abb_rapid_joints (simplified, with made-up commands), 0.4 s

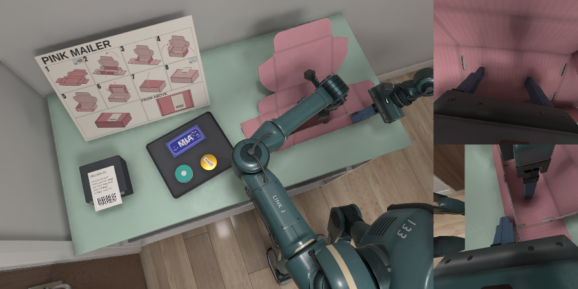R joints 68 51 -77 105 -74 59 -51, 437 -92 52, -4 67 -75, 100 7 1, 0. L joints 81 17 -90 84 -103 85 -115, 502 29 16, 10 -1 -100, -6 -100 0, 88. Torso joints 373. Base. Camera 188 422 958, 29 -7 -95, -25 -97 0
T_ROB_R: MoveAbsJ [68.2,50.7,-77.0,104.6,-73.5,59.4,-50.7], v10, fine, tool0;
T_ROB_R: g_MoveTo 0.0;
T_ROB_L: MoveAbsJ [80.9,16.7,-89.5,83.8,-103.4,84.6,-115.5], v10, fine, tool0;
T_ROB_L: g_MoveTo 88.1;
Set_torso [373.4];
Set_base [0.0,0.0,0.0];

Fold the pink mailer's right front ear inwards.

T_ROB_R: MoveAbsJ [57.2,68.6,-74.4,117.0,-75.9,43.5,-68.2], v200, fine, tool0;
T_ROB_R: g_MoveTo 0.2;
T_ROB_L: MoveAbsJ [80.0,16.5,-90.0,83.2,-103.7,83.8,-115.5], v20, fine, tool0;
Set_base [-0.1,-0.1,0.0];
